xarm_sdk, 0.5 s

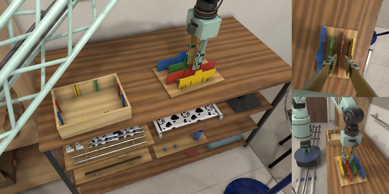R 540 -834 106, 0 0 -100, -100 -8 0, 32. Camera -143 -349 784, 61 -23 -76, -33 -94 2
arm.set_servo_cartesian([540.5, -833.7, 106.4, 179.8, -0.1, -85.3])
arm.set_gripper_position(152)

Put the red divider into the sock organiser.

arm.set_servo_cartesian([540.7, -833.7, 93.1, 179.9, -0.2, -85.3])
